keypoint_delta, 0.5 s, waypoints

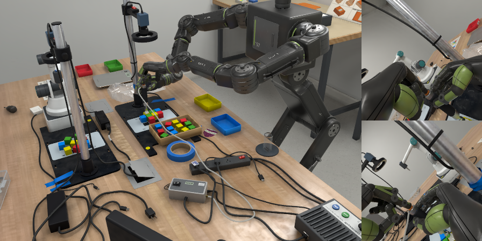R -195 703 1471, -15 0 -99, -99 -5 15, 18, tips 15 28 125, 21 61 125, 5 60 126, -12 60 122, -28 57 109. L -192 667 1461, -56 83 1, 78 53 -34, 0, tips 21 -44 80, 17 -48 125, 6 -44 74, -10 -40 66, -22 -39 60. Base. Camera 846, -2 51 86, 100 5 0

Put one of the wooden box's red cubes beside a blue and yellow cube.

R500477499485499503514500499t499515496i500495499m500494497r500498500l500501500 L500474500499500499499500499t500500500i500500500m500500500r500500500l501501501 B500500500
